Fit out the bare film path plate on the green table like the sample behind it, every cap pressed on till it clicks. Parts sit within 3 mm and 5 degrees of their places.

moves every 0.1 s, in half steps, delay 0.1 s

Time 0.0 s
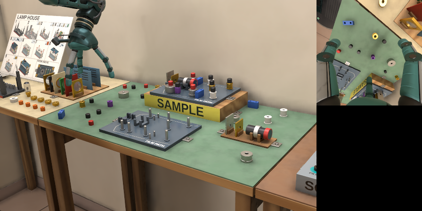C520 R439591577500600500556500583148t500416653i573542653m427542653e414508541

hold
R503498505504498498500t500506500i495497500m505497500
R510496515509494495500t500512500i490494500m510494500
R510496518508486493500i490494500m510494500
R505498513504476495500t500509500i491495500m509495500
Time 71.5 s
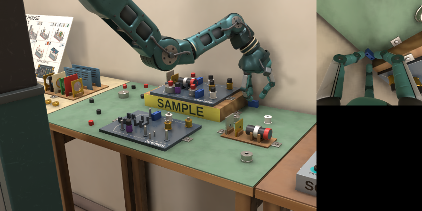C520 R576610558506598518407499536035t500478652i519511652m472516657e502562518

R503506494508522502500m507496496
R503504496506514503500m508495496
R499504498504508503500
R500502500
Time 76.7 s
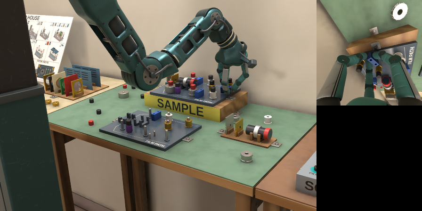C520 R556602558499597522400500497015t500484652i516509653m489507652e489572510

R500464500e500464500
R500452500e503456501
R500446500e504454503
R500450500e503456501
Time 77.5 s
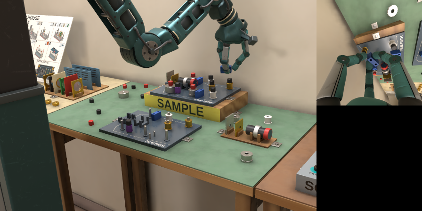C520 R556584558499597522400500497015t500484652i516509653m489507652e489557510

R500456500e500456500
R500456500e500456500
R500460500e499456498
R500470500e496460497
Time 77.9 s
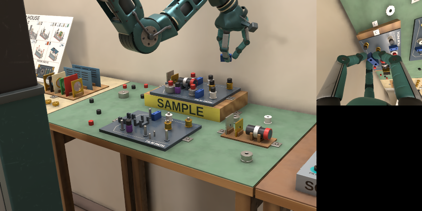C520 R556575558499597522400500497015t500484652i516509653m489507652e490547510

Re496476497
hold
hold
hold
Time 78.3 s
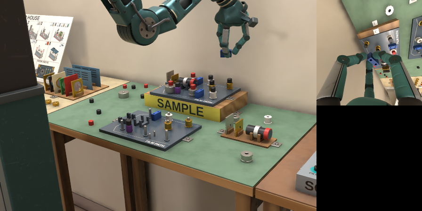C520 R556572558499597522400500497015t500484652i516509653m489507652e489542510

hold
hold
B496500506
B489500519
R496498500 B479499536
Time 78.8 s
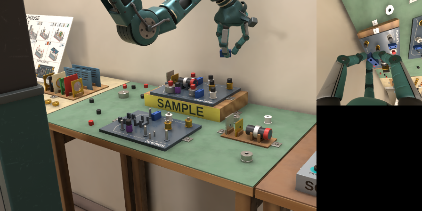C520 R555573559499597522400500496015t500484652i516509653m489507652e488542510

R493496499 B470499552
B462498562
R493494499 B458497569
B456497574
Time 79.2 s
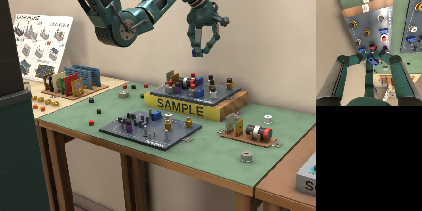C520 R530572567496598522402500480015t500484652i516509653m489507652e475542509

B457497572
B460497567
B465498559
B472499545
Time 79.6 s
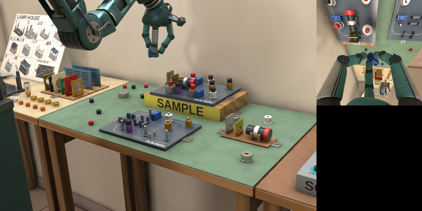C520 R495572572491597521408500461015t500484652i516509653m489507652e453542503

R504502500 B480499531
B490499517
hold
R506504503
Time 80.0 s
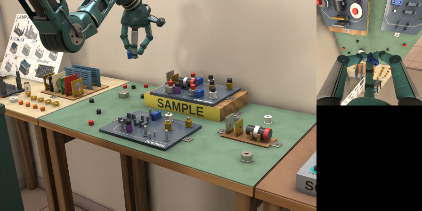C520 R482572571490597520412501453015t500484652i516509653m489507652e443542499

hold
hold
hold
hold
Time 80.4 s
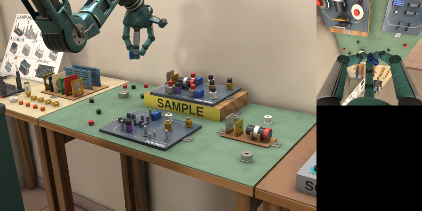C520 R483572571490597520411500454015t500484652i516509653m489507652e444542499

R500498500
hold
hold
hold
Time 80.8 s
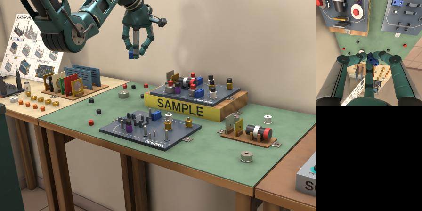C520 R483572571490597520411500454015t500484652i516509653m489507652e444542499

R496492497500498500500 B500500500
R494488497500494500500
R485504492500488500500
R475530487497484499500
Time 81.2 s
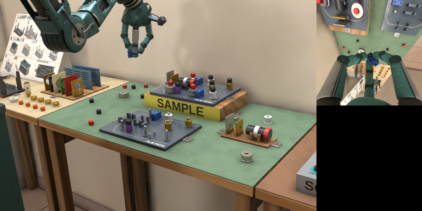C520 R482571571489597520413500451015t500484652i516509653m489507652e444542499

R464558481496480500500
R458576477497476499500
R454590477498476501500
R455592476498478501500
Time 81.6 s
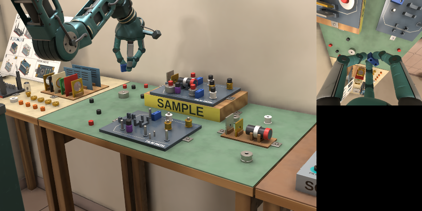C520 R474584567487598515421499438015t500484652i516509653m489507652e439546492

R459590479498480501500
R463588482500480500500
R469578485500482500500
R475568487499486503500
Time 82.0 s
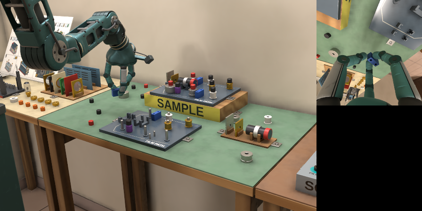C520 R466602562484598512431498427015t500484652i516509653m489507652e434549484

R484554491501488502500
R490544494500490500500
R496530497
R498518501
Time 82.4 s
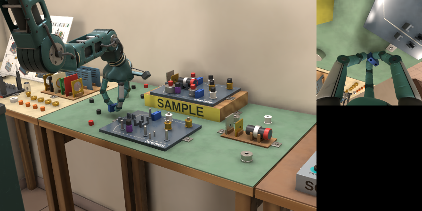C520 R462613560483598510438497422015t500484652i516509653m489507652e433550482

hold
hold
hold
R500506500491500496500
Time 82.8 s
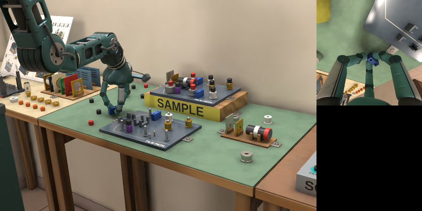C520 R462615561483598510438497422015t500484652i516509653m489507652e433550482

R501512502485500492500
R499512503485500494500
R498508501
R500504500497500499500
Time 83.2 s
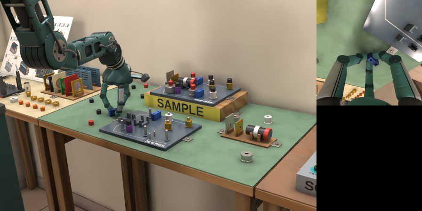C520 R462617561486599502438493422015t500484652i516509653m489507652e433549485

hold
hold
Rm499500500
Ri499500500
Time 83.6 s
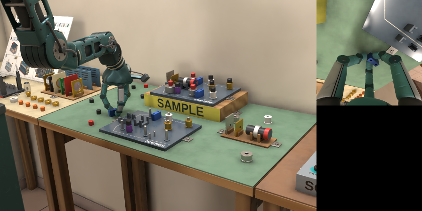C520 R462617561487599501438493422015t500484652i516509653m489506652e434549486

Rt500499500i501500500
Rt500498500i501501500m499500500
Rt500497500i502501500m499501500
Rt500497500i503502500m498501500
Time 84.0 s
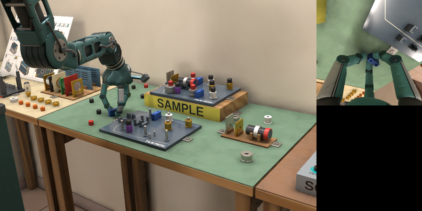C520 R462617561487599501438493422018t500483652i517510653m487507653e434549486

Rt500494500i506503500m494504500
Rt500491500i510506500m490506500
Ri510506500
Ri509505499
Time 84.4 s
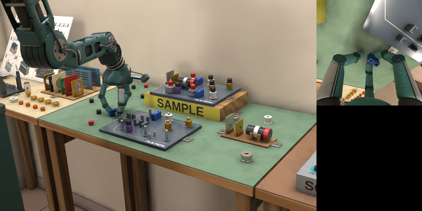C520 R462617561487599501438493422032t500476652i523513652m481511652e434549486

Rt500497500
Ri503502500
Ri497498501
Ri495497501
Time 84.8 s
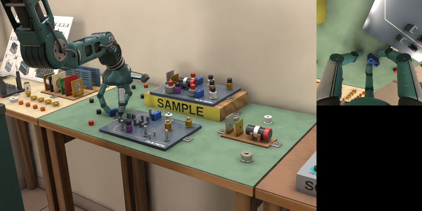C520 R462617561487599502438493422042t500472652i529517652m477513653e434549486

Ri499500500m501499499
R498498501t500505499i496498498m506497498
R498496501t500509497i492496496m510494495
R500492500500504500500t500510497i490494496m511494495
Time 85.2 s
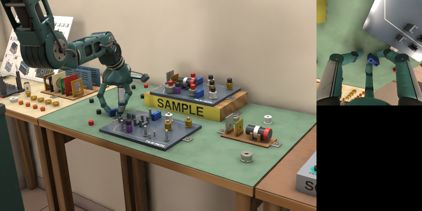C520 R462617561487599502438493422036t500474652i525515651m480512651e433549486

R500490500499510498500t500497502i500500502m495503502
R500490500497518499500t500493503i503502503
R500490500497528499500
R498490501496534497500
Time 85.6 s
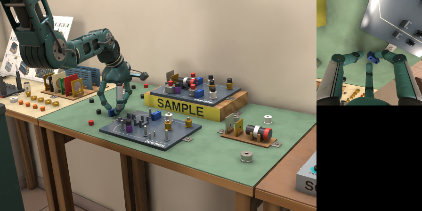C520 R462615561487599502430492429035t500474652i522513652m479512652e433549486

R497492499495538498500
R497492499495538498500
R499492498495538498500
R497492499494538497500
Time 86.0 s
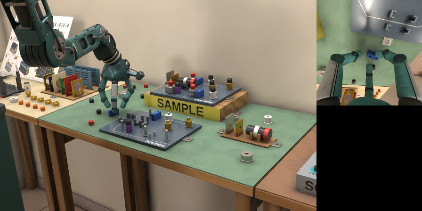C520 R462613561489599502414491450038t500473653i523513652m477513653e432548488

R497492499495540498500
R497492499496540497500
R497494499496538497500
R497496499496538497500
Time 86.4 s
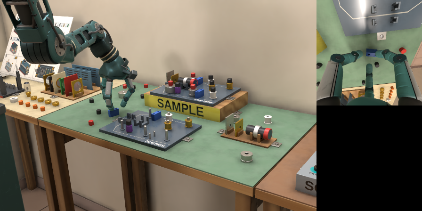C520 R462612560491600502403492477038t500473653i523513652m477514653e432547492

R497494499496538497500
R497494499496538497500
R497494499496540497500
R497494499496540497500
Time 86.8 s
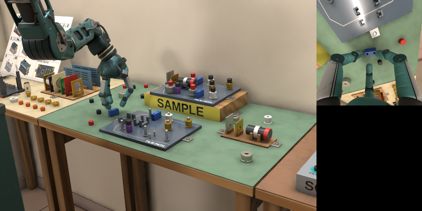C520 R461611560494600501400494505038t500473653i523513652m477514653e432546496

R497494499497538499500
R497496499497538499500
R499496498496538497500
R499496498496538497500
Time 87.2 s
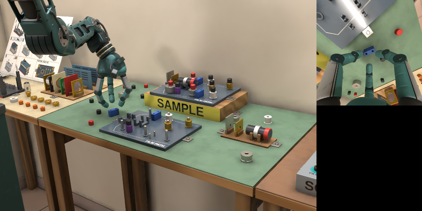C520 R460610560495600501406495533038t500473653i523513652m477514653e432543500

R497496499497538499500
R497496499499540498500
R497498499498540496500
R497498499498538496500
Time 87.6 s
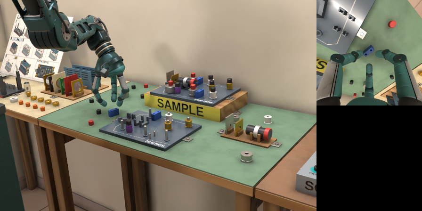C520 R460609559498600501419498559038t500473653i523513652m477514653e433541505

R497500499497536499500
R500500500499534498500
R500502500499530498500
R500502500499524498500
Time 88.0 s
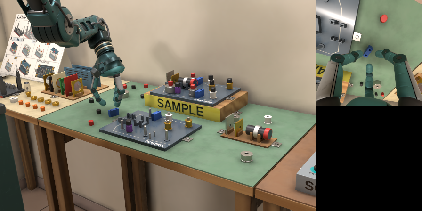C520 R460609559500600500437500577038t500473653i523513652m477514653e434538510

R499504498500518500500
R499506498500512500500
R500508500
R501506502
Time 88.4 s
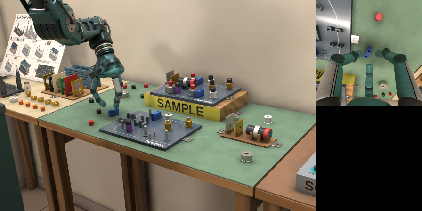C520 R460610559500600500446500584038t500473653i523513652m477514653e435536512

hold
hold
hold
R499508498500492500500t500502499i499499499m502499499
R498518496500486500500t500507498i493496498m507496498
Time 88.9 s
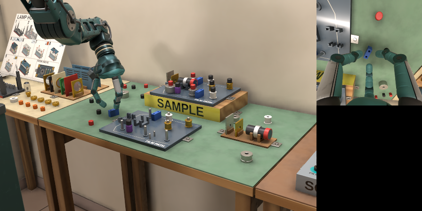C520 R460610559500600500446500584038t500473653i523513652m477514653e436536512

R498526496500486500500t500502499i499499499m502499499
R499526498500490500500t500505498i494496498m507496497
R500522500t500499501i502501501m498501501
R501516502t500502500i497498500m503498500
